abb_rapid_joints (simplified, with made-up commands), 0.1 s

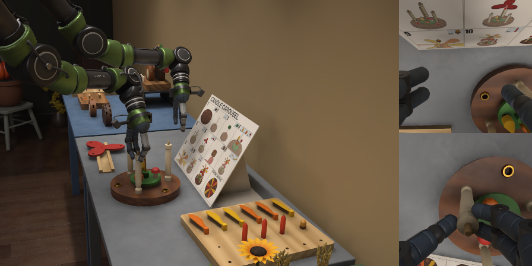R joints -52 29 51 -38 -94 -69, 455 156 159, 0 0 -100, -55 83 0, 14, tips 0 -16 146, 12 15 146, -12 15 147. L joints 27 31 52 39 -98 71, 594 401 187, 0 -3 -100, 13 -99 3, 75, tips 0 47 145, 12 -46 147, -12 -45 147. Torso joints 826. Base. Camera 539 -1180 685, 7 95 -32, 100 -7 3
T_ROB_R: MoveAbsJ [-52.5,29.2,51.1,-37.5,-94.2,-69.2], v10, fine, tool0;
T_ROB_R: g_MoveTo 14.0;
T_ROB_R: Set_thumb [0.0,-16.1,145.5];
T_ROB_R: Set_index [11.5,14.8,146.3];
T_ROB_R: Set_middle [-11.5,15.3,146.7];
T_ROB_L: MoveAbsJ [27.0,31.3,52.1,39.1,-97.8,71.0], v10, fine, tool0;
T_ROB_L: g_MoveTo 75.2;
T_ROB_L: Set_thumb [0.0,46.8,145.4];
T_ROB_L: Set_index [11.5,-45.8,146.8];
T_ROB_L: Set_middle [-11.5,-45.3,146.6];
Set_torso [825.7];
Set_base [0.0,0.0,0.0];

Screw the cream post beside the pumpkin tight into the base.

T_ROB_R: MoveAbsJ [-52.5,29.2,51.0,-37.5,-94.2,-69.2], v10, fine, tool0;
T_ROB_R: g_MoveTo 19.3;
T_ROB_R: Set_thumb [0.0,-19.5,145.5];
T_ROB_R: Set_index [11.5,18.3,146.2];
T_ROB_R: Set_middle [-11.5,18.9,146.7];
T_ROB_L: MoveAbsJ [27.0,31.4,52.0,39.1,-97.8,71.0], v10, fine, tool0;
T_ROB_L: g_MoveTo 75.7;
T_ROB_L: Set_thumb [0.0,47.5,145.4];
Set_base [0.0,-0.1,0.0];
